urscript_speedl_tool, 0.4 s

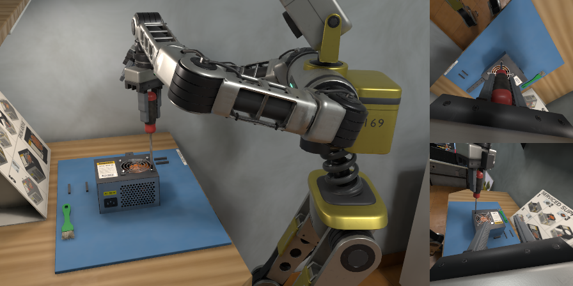R -219 341 1211, -20 33 -92, -88 -48 1, 52. L -148 367 1017, -1 100 0, -60 0 -80, 29. Base. Camera 612, 1 40 92, 100 -2 0

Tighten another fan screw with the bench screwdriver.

speedl(in_tool([0.000, 0.000, 0.000, 0.00, 0.00, 0.00]), a=5) # right
rq_move(134) # right
speedl(in_tool([0.001, 0.001, -0.019, 0.00, 0.02, -0.19]), a=5) # left
rq_move(212) # left
set_base([0.000, 0.000, 0.000])
